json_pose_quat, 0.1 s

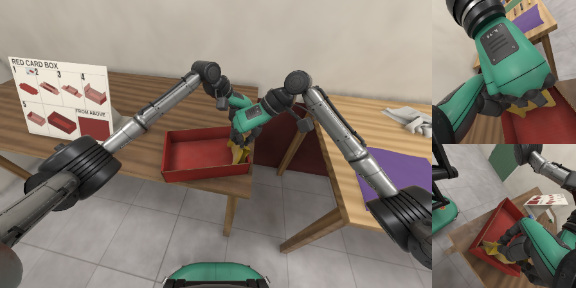R 470 -84 927, 12 1 -99, -14 99 -1, 0, tips 16 37 124, 22 49 125, 8 51 126, -12 48 122, -27 49 110. L 549 -79 928, 4 1 -100, -22 98 0, 0, tips 17 -38 125, 22 -52 126, 6 -51 125, -12 -47 122, -28 -49 109. Base. Head 0 42. Camera 132 0 1306, 66 0 -75, 0 -100 0
{"right": {"position": [0.470, -0.084, 0.927], "rotation": [0.062, -0.071, 0.996, -0.002], "gripper": 0.000, "thumb": [0.016, 0.037, 0.124], "index": [0.022, 0.049, 0.125], "middle": [0.008, 0.051, 0.126], "ring": [-0.012, 0.048, 0.122], "little": [-0.027, 0.049, 0.110]}, "left": {"position": [0.549, -0.079, 0.928], "rotation": [0.022, -0.111, 0.994, 0.000], "gripper": 0.000, "thumb": [0.017, -0.038, 0.125], "index": [0.022, -0.052, 0.126], "middle": [0.006, -0.051, 0.125], "ring": [-0.012, -0.047, 0.122], "little": [-0.028, -0.049, 0.109]}, "base": [0.000, 0.000, 0.000], "head": [-0.001, 0.734]}

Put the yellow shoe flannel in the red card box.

{"right": {"thumb": [0.020, 0.075, 0.104], "index": [0.018, 0.028, 0.114], "middle": [0.005, 0.038, 0.119], "ring": [-0.012, 0.047, 0.122]}, "left": {"thumb": [0.021, -0.077, 0.103], "index": [0.018, -0.028, 0.114], "middle": [0.005, -0.040, 0.119]}, "head": [-0.003, 0.734]}
